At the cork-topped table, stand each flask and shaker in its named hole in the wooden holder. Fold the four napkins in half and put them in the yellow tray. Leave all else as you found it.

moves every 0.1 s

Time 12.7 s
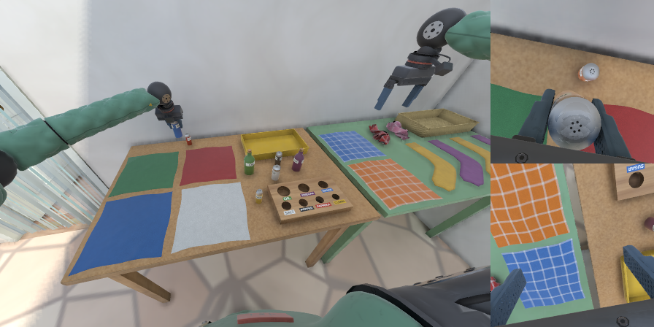C542 R632562394500600500402500478110e684518278 L410608439494592538599500516040e344564312 E488542

L540475478499505500500
L539475478500505499500
L539477478500505499500
L541478477500505500500
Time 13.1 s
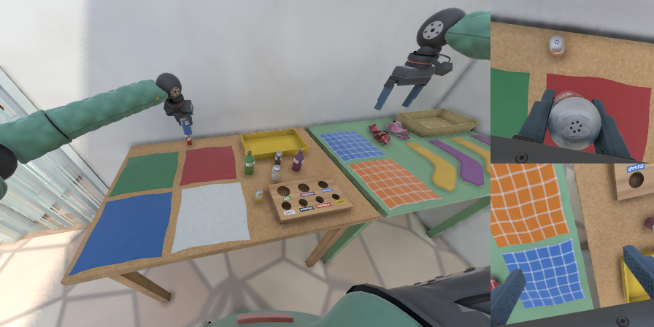C542 R632562394500600500402500478110e684518278 L426600431496593538600500510040e345560314 E488542

L541481476500505500500
L541483476500505500500
L541487475500507500500
L543490473500508499500
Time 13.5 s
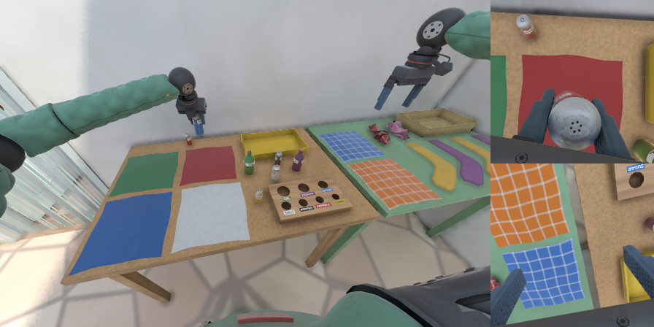C542 R632562394500600500402500478110e684517278 L446592420500592538600500499040e349557318 E488542

L543493472499509499500
L544495471499509500500
L544497470500509500500
L543498471500509500500
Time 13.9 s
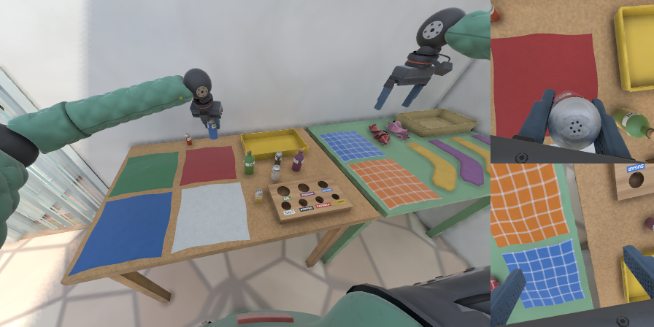C542 R632562394500600500402500478110e684517278 L466591408505593537599500486040e354556323 E488542

L543498471500509500500
L541498472500508500500
L543498470500508499500
L542498471500509499500
